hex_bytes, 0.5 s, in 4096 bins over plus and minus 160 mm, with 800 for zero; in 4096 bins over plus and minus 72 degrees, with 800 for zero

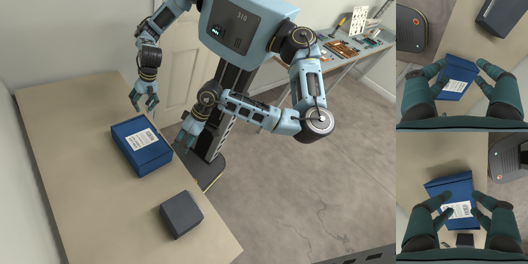R -93 642 641, -9 99 -11, 89 12 44, 34, tips 19 -25 132, 19 25 131, -19 25 131, -19 -25 131. L 82 610 453, -19 97 -15, -41 -21 -89, 50, tips 19 33 132, 19 -33 131, -19 -33 131, -19 33 131. Base. Camera 811, 16 75 64, 98 -21 0

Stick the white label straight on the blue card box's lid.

B0078D69D88F7EB8FA8EA8007D08028008268058008298018007D38027F87FD7FF8008008008CF800800800800800800800800800800800800800800800
